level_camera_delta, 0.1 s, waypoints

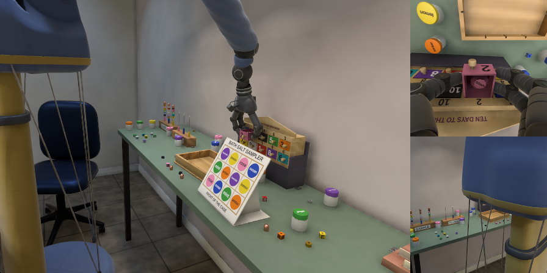R 190 285 1134, 19 96 19, -50 -7 86, 55, tips 0 -40 168, 15 39 168, -15 36 168. Base. Camera 442, 1 26 97, 100 -4 0

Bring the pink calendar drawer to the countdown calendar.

R500504501498501499504t500499501i500499500m500507503 B500500500
